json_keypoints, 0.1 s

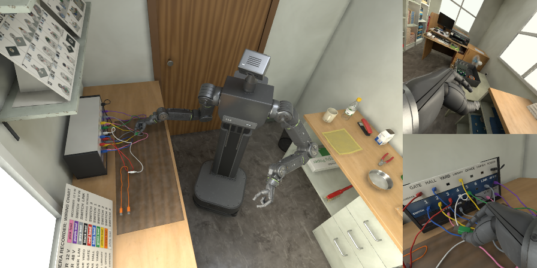R 218 -611 121, 81 -15 -56, -19 -98 0, 3, tips 12 28 104, 13 50 105, 6 38 53, -8 35 47, -18 34 43. L 501 181 202, 56 -74 -37, -76 -64 11, 13, tips 13 -21 104, 13 -57 105, 5 -36 63, -8 -34 55, -18 -33 50. Base. Camera 1070 -36 1282, -64 -12 -76, -27 96 8
{"right": {"points": [120.4, -592.0, 188.7, 219.8, -599.3, 121.0, 215.5, -621.8, 121.0], "thumb": [12.4, 28.2, 104.0], "index": [13.2, 49.6, 105.4], "middle": [5.8, 37.6, 53.2], "ring": [-8.3, 34.6, 47.5], "little": [-18.3, 34.3, 43.1]}, "left": {"points": [433.4, 269.8, 246.9, 488.5, 170.9, 203.8, 513.5, 191.9, 200.1], "thumb": [12.8, -21.2, 104.2], "index": [12.7, -57.1, 105.2], "middle": [5.4, -36.3, 62.6], "ring": [-8.3, -33.9, 55.3], "little": [-18.2, -33.1, 50.1]}, "base": [0.0, 0.0, 0.000]}

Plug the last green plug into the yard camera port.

{"right": {"points": [131.6, -592.6, 212.6, 227.0, -624.8, 146.5, 218.7, -643.0, 146.5], "thumb": [14.5, 40.0, 100.6], "index": [15.2, 37.7, 101.2], "ring": [-8.3, 35.1, 46.9], "little": [-18.0, 34.3, 43.1]}, "left": {"points": [433.5, 269.8, 247.0, 488.3, 170.7, 204.0, 513.7, 192.0, 200.2], "index": [12.6, -56.9, 105.2], "middle": [5.3, -37.1, 61.9], "little": [-18.0, -33.3, 49.2]}}
